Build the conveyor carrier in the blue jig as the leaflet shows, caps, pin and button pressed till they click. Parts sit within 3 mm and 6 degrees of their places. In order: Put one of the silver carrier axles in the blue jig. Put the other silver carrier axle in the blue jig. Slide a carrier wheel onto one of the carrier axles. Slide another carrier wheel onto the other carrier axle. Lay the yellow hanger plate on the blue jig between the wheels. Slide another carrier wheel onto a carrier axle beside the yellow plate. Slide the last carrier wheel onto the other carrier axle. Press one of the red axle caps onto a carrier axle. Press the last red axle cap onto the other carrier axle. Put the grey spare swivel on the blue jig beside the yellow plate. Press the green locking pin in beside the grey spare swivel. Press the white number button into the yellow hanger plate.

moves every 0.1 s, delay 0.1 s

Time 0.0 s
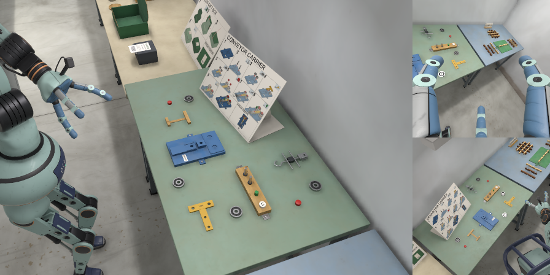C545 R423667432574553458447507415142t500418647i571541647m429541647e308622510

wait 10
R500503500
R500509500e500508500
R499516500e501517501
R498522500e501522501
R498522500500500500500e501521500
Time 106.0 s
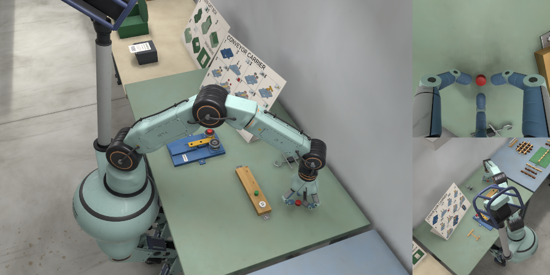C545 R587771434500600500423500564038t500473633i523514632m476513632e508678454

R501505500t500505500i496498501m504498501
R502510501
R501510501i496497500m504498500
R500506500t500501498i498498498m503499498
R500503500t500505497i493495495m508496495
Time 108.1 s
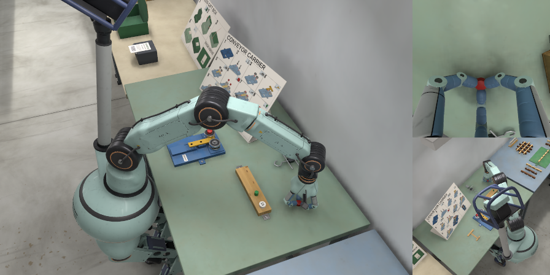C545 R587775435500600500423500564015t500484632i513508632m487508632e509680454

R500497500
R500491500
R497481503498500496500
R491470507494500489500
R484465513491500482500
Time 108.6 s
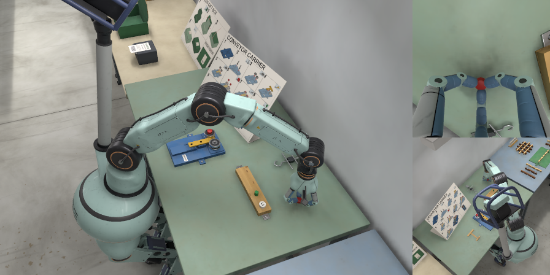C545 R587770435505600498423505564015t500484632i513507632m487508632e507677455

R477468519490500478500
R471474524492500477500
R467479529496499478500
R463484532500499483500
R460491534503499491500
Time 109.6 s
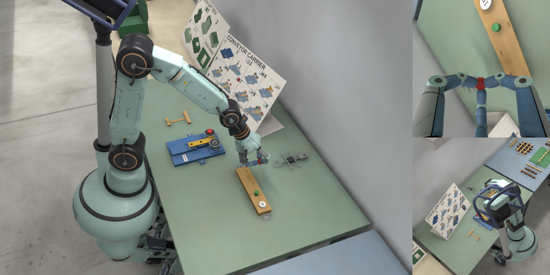C545 R551752466549587494434541563015t500484632i513507632m487508632e454645469

R460501536507498504500
R461502536508498506500
R462504535507499510500
R464506534505499516500
R467507532502499523500
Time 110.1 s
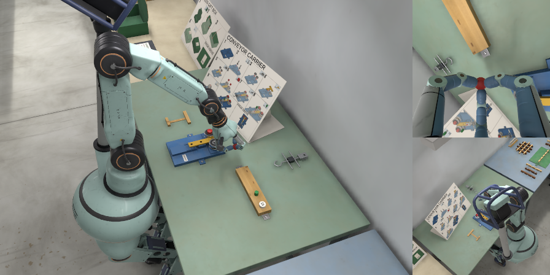C545 R529754485539592505429526565015t500484632i513507632m487508632e439643467

R471507530499499526500
R472508530496499525500
R477509524495500520500
R486511514497500512500t500512491i486492490
R494510506
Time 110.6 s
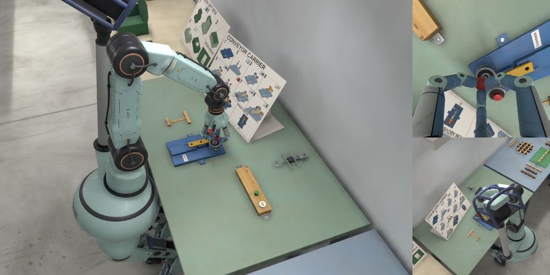C545 R514758498502600500424502565015t500484632i513507632m487508632e448644468

R498505502
R499501501
hold
hold
R500503500498500502500
R499505501497500503500
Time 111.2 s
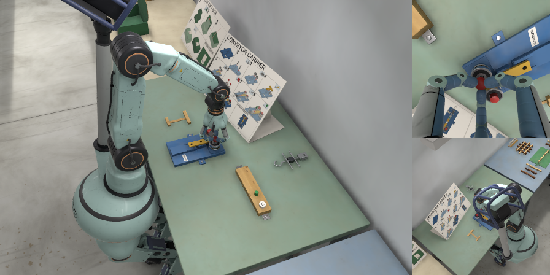C545 R513760499500600500424500565015t500484632i513507632m487508632e451644469

R499505501
R500504500
R500504500m514489487
R500505500
R500505500
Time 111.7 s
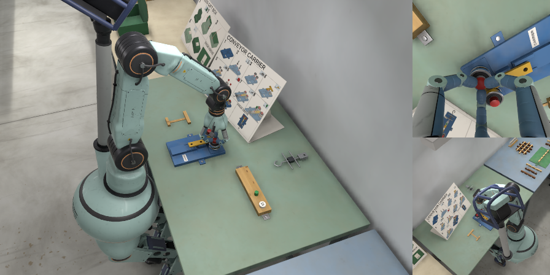C545 R512763499497600498424500565015t500484632i513507632m487508632e454645471

R500505500
R500506500
R500507500
Ri487492491m514489488
hold
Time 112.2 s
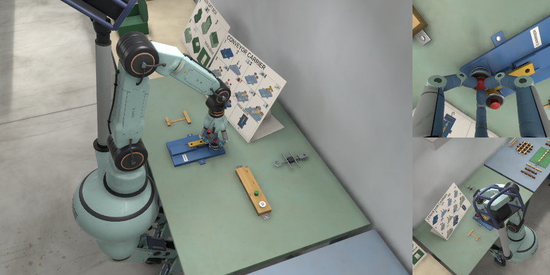C545 R512764500498600498424500565015t500484631i513507631m487508632e455645471

hold
R500503500
R500500500
R500498500
R500497500
R500497500
hold
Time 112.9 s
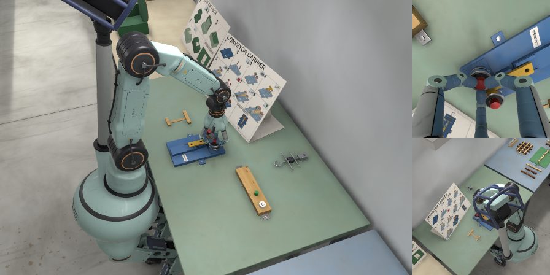C545 R512764500497600497424500565015t500484632i512507631m487508632e455645471

hold
R500500500t500509494i490494494m511491491
R500501500t500503498i497498498m504497497
Rt500499500i501500500m499501500
Rt500497500i503502500m497502500
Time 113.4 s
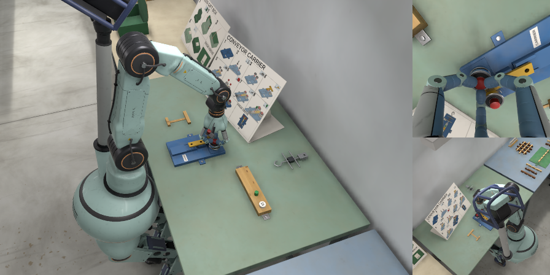C545 R512764500497600498424500565015t500483632i512507632m486507632e455645471

Rt500494500i505503500m495503500
Rt500491501i509505500m493504500
R500495500t500495500
R500488500t500498500
R500479500
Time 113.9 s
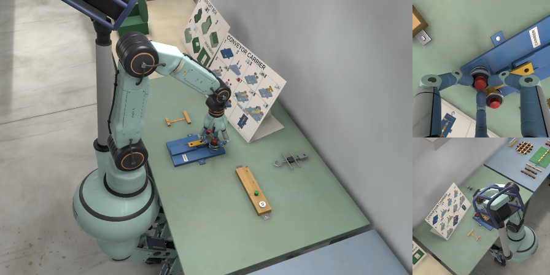C545 R512763500498600498424500565031t500475632i520511632m480511632e454645471

R500474500i500500501
R500483500
hold
hold
hold
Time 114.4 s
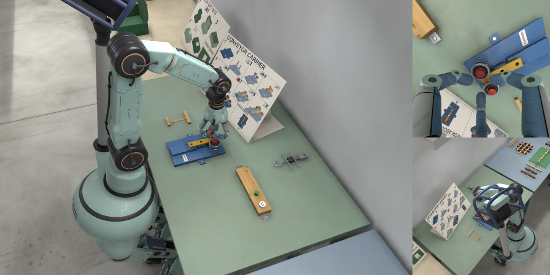C545 R512754500498600498424500565033t500476632i521512633m479512632e449644468

Rt500500501m500500501
Rt500493506i506503505m494504506
Rt500478514i521512514m479512515
Rt500458515i534520515m466520515
Rt500456509i539523509m461523509
Rt500464500m473516501
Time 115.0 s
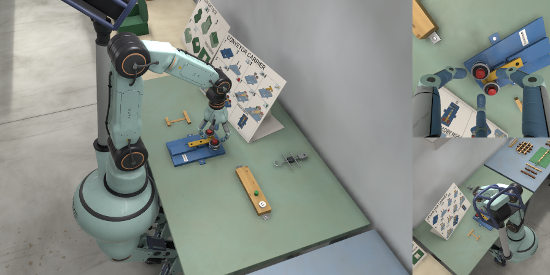C545 R512754500498600498424500565075t500454646i539523646m460523646e449644468

Ri518511497m482510497
Rt500492498i509505498
hold
hold
R502498499t500513501i490494500m510494500
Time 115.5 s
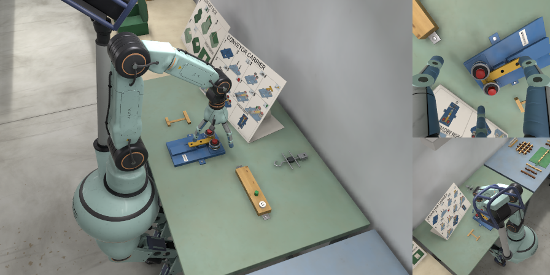C545 R512754500498600498424500565142t500418646i571541647m430540647e449644468

R506497499t500515500
R511497498500500499500t500512500i491495500m510495500
R517497496501500497500t500506499i492495499m509495499
R523497494503500493500t500504500i491495500m509495500
R528498494504500490500t500504500i491495500m510494500
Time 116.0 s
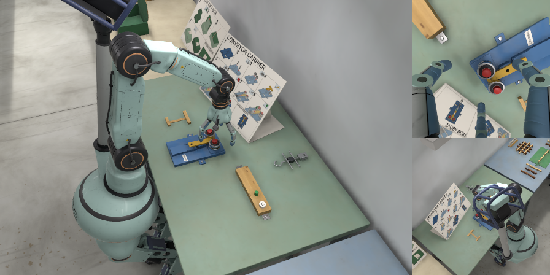C545 R517753499499600498424501564119t500433647i559534647m442534647e451644469

R530497493503500489500t500505500i490494500m510494500
R531497493502500489500t500507500i491494500m510494500
R532498493501500491500t500508500i491494500m510494500
R532500493499500494500t500508500i490494500m510494500
R533500493498500497500t500508500i490494500m510494500
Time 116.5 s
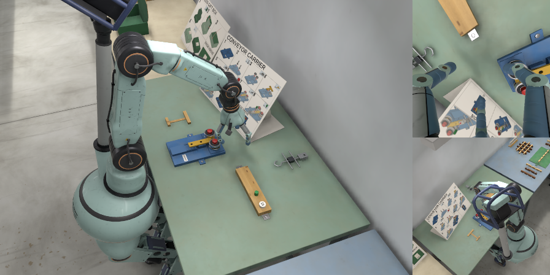C545 R536751495518598503425511565087t500443647i544525647m458524647e455645470

R533501494497500501500t500508500i490494500m511494500
R534502493496500506500t500508500i489494500m511494500
R534502493496500509500t500511500i489494500m511494500
R534502494496501510500t500512500i490495500m505497500
R534501494496501511500t500512500i495497500m505497500
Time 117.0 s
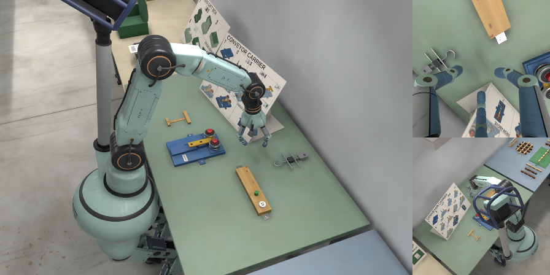C545 R552752491511599498424510564058t500455647i530517647m472516647e470650474

R534502494496500513500t500513500i496498500
R534503493497500514500t500503499i495497498m506497498
R534504493497501514500t500508497i487492495m513493495
R534505494497501513500t500504499i497498499m503498499
R534508494498501511500t500510498i492496497m507496497
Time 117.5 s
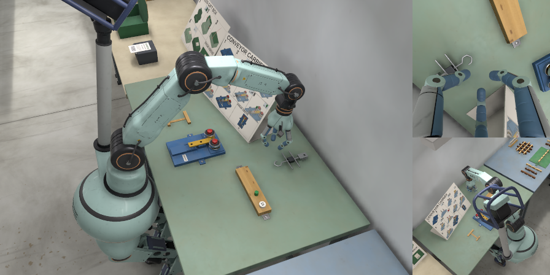C545 R570752488486599491424495565035t500469646i520511645m481511645e497667478

R532512494499501510500t500501502i507504503m493504503
R528516494499500508500i506504502
R523520495499500505500
R514520497500501503500
R507518499t500499500
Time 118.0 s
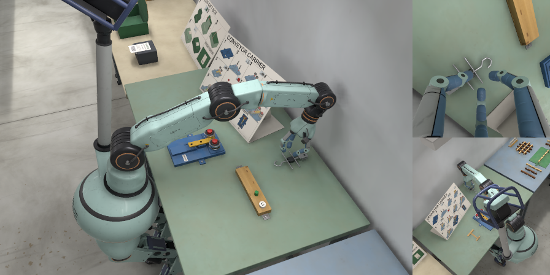C545 R585759485469594489426484566035t500474647i522513646m478513647e519697478

R502513500500500500500
R500508500
R500504500
hold
hold
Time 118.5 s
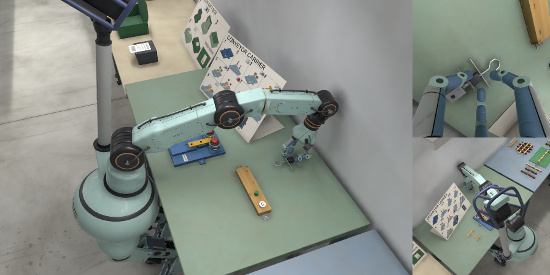C545 R587765484468594489427483566037t500473647i523513646m477513647e521703478

hold
R501507501500499500500t500503499i497498499m503498499
R501513501500498500500t500509497i490494496m511494496
R501513501t500504499i496498499m505497498
R500510501t500509497i490494496m511494495
R500505500t500497501i504502502m495502502
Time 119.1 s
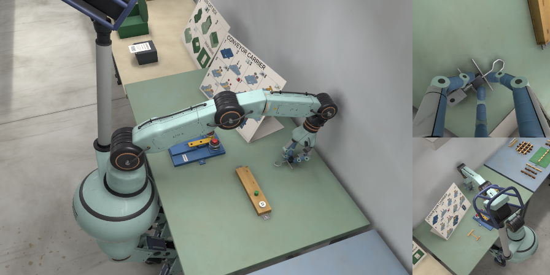C545 R587769485468594488426483565023t500479645i517510644m484510644e522704478

Rt500497502m492503504
R500502499t500495502m490503504
Rt500498501
Rt500506500i496498501m504497500
Rt500505499i498499499m504497498
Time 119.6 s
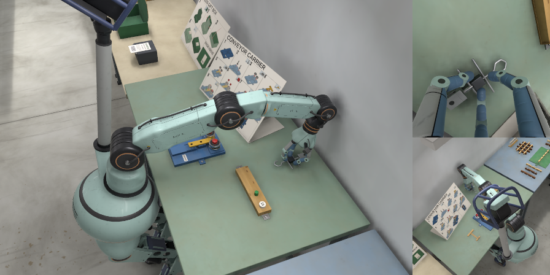C545 R587771485468594488426483565032t500476647i520512646m478513647e522704478

Rt500512495i486492493m516490492
Rt500521489i474485483m528484482
Rt500524487i473484481m530483480
Rt500523487i481489487m526481481
R500498500t500518490i487492492m517483488
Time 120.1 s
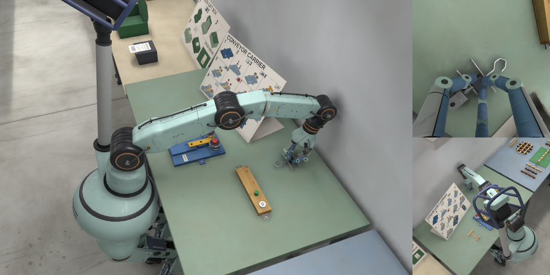C545 R587771485468594488426483565013t500482645i508505641m488512644e522704478

R500492500m516481488
R499484500i487492491
R495470501500500498500m516480487
R489458501500500496500
R479453501500499495500t500521488i485490487m519478484
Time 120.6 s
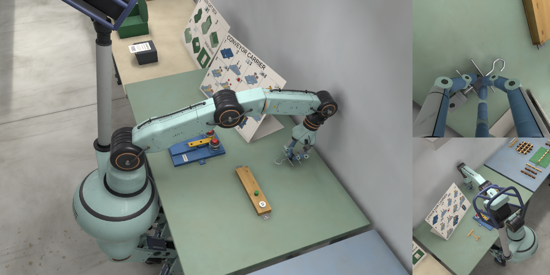C545 R587764485469594488426484565013t500482645i507504642m487511645e520700478

R469457502500499495500t500524486i482489485m522477481
R459466503t500527484i480487482m525475478
R452476503500500499500
R449487503500500501500
R448494503500501503500m524475478
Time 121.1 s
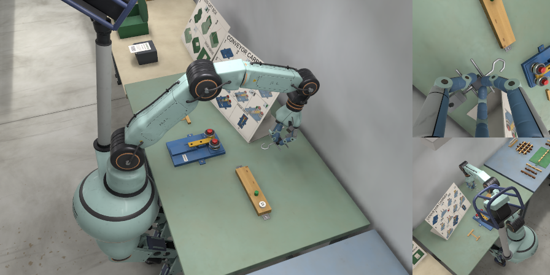C545 R566744486476596488424489564012t500482645i506504642m487510645e495665477

R447498503500501504500
R447499504500501504500
R445500504499500504500
R446500504499500504500t500527483m523474478
R448500504500501504500
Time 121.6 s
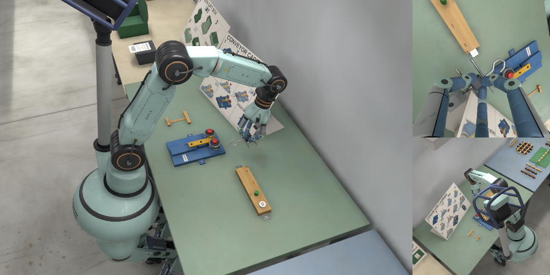C545 R539743487471595488425486565012t500482645i506504641m487510645e478654476

R447501504500501504500
R447501504500500504500
R446500503499501505500
R447500503499501504500m523473478
R447501504499500504500
